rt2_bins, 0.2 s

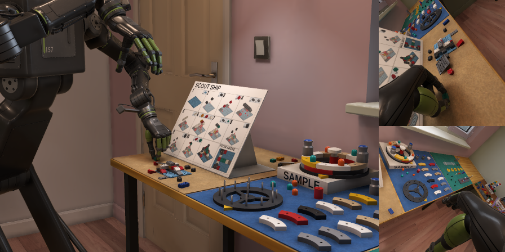R 492 -165 347, 0 0 -100, 100 0 0, 96, tips 15 -12 123, 21 106 124, 4 106 125, -13 107 122, -28 104 102. L 332 210 16, 1 0 -100, -91 41 -1, 3, tips 15 -33 124, 17 -58 126, 6 -44 69, -10 -40 60, -21 -40 54. Base. Camera 1139 -1252 416, -41 89 -17, 91 42 -1

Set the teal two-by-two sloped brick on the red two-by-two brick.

0 128 128 128 128 128 128 0 128 128 128 128 128 128 128 128 128 128 128 128 128 128 128 128 128 134 128 128 128 255 128 128 128 128 128 128 128 128 127 128 128 128 128 128 127 128 128 128
